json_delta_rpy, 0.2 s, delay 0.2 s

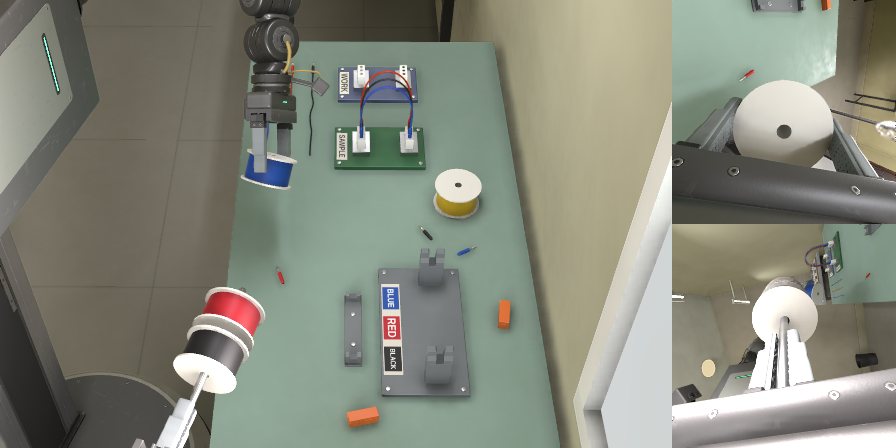R 440 -243 278, 0 100 5, 0 5 -100, 10. L 362 290 200, 21 -66 -72, -12 -75 65, 87. Base. Camera 822 -816 1358, -20 64 -74, 95 30 0

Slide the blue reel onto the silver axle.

{"right": {"grip": 0.00}, "left": {"position": {"x": 15.8, "y": -45.1, "z": 16.5}, "rotation": {"roll": -7.1, "pitch": 0.8, "yaw": 0.5}, "grip": 0.70}}
